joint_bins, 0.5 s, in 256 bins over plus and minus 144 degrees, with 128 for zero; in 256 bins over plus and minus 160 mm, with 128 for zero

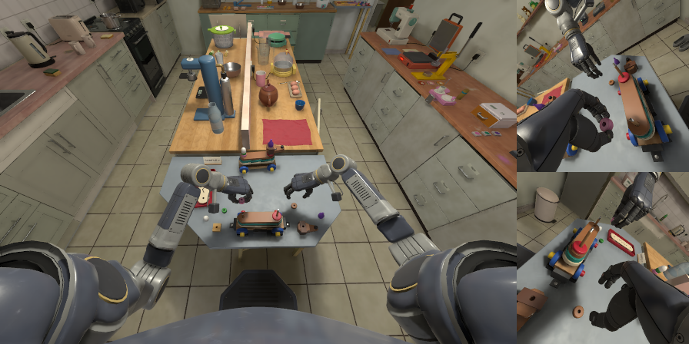R joints 56 42 -80 75 79 -74 -77, 453 -167 128, 0 4 -100, 6 100 4, 52, tips 14 13 124, 24 80 125, 6 80 126, -10 41 66, -21 39 60. L joints 47 18 -63 99 46 -83 -50, 412 67 174, 1 0 -100, -30 96 0, 19, tips 15 -30 124, 24 -64 125, 7 -64 125, -10 -40 58, -22 -41 52. Torso joints 763. Base. Head 0 54. Camera 107 -1 794, 58 0 -82, 0 -100 0

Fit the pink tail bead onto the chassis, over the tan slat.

122 125 129 113 129 134 118 139 128 128 128 128 128 128 128 128 128 128 128 128 128 128 128 136 114 126 136 117 124 124 11 128 128 128 128 128 128 128 128 128 127 127 127 128 127 127 129 128 128 128 128 128
